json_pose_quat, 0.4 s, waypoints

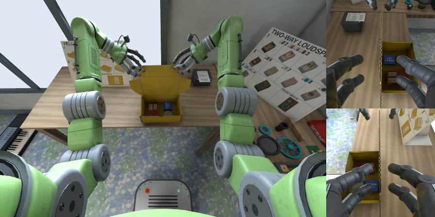R 640 -73 285, -1 73 -68, 100 3 1, 24, tips 19 -20 147, 18 20 147, -18 20 147, -18 -21 147. L 634 113 285, 3 -73 -68, -100 -3 -2, 54, tips 19 35 147, 18 -35 147, -18 -35 147, -18 35 147. Base. Head 0 55. Camera 107 0 686, 57 0 -82, 0 -100 0
{"right": {"position": [0.640, -0.073, 0.285], "rotation": [0.283, -0.636, -0.661, -0.282], "gripper": 0.024, "thumb": [0.019, -0.020, 0.147], "index": [0.018, 0.020, 0.147], "middle": [-0.018, 0.020, 0.147], "ring": [-0.018, -0.021, 0.147]}, "left": {"position": [0.634, 0.113, 0.285], "rotation": [0.271, 0.657, -0.641, 0.291], "gripper": 0.054, "thumb": [0.019, 0.035, 0.147], "index": [0.018, -0.035, 0.147], "middle": [-0.018, -0.035, 0.147], "ring": [-0.018, 0.035, 0.147]}, "base": [0.000, 0.000, 0.000], "head": [0.002, 0.961]}

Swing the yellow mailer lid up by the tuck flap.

{"right": {"position": [0.640, -0.061, 0.274], "rotation": [0.280, -0.635, -0.661, -0.285], "gripper": 0.007, "thumb": [0.019, -0.011, 0.147], "index": [0.018, 0.010, 0.147], "middle": [-0.018, 0.012, 0.147], "ring": [-0.018, -0.013, 0.147]}, "left": {"position": [0.636, 0.099, 0.272], "rotation": [0.272, 0.656, -0.641, 0.292], "gripper": 0.039, "thumb": [0.019, 0.027, 0.147], "index": [0.018, -0.027, 0.147], "middle": [-0.018, -0.027, 0.147], "ring": [-0.018, 0.027, 0.147]}}
